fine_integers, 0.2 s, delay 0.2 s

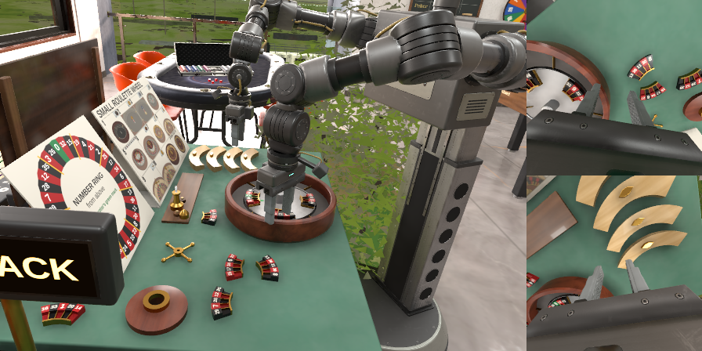R 557 -221 118, 0 0 -100, -64 -77 0, 41. L 610 205 108, 0 0 -100, 90 43 0, 49. Base. Camera 941 837 557, -37 -81 -45, -92 38 6
55744,-22124,11762,29510,-10728,-3,4071,60955,20523,10828,-16783,-26540,42,4917,0,0,0

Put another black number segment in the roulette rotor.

55746,-22162,11743,29511,-10729,-7,4071,64662,25753,8289,-23111,-21298,-20,4917,-1,0,-1
